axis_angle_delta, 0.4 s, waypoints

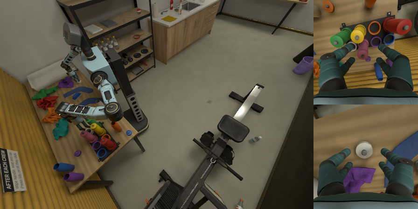R 364 -606 868, -1 1 -100, 0 100 1, 66, tips 19 -41 131, 19 41 131, -19 41 131, -19 -42 131. L 331 329 1102, 0 0 -100, 0 100 0, 54, tips 19 35 131, 19 -35 131, -19 -35 131, -19 35 131. Base. Camera 32 942 1869, -27 -49 -83, -84 54 -5

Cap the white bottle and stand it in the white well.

right position: 0.1 -0.5 -0.8; rotation: -0.87 -0.48 -0.11 0.5; thumb: 0.0 -0.1 0.0; index: 0.0 0.0 0.0; middle: 0.0 0.0 0.0; ring: 0.0 0.0 0.0
left position: 0.0 0.0 0.0; gripper: 5.3; thumb: 0.0 0.0 0.0; index: 0.0 0.0 0.0; middle: 0.0 0.0 0.0; ring: 0.0 -0.1 0.0
base: 0.0 0.0 0.0
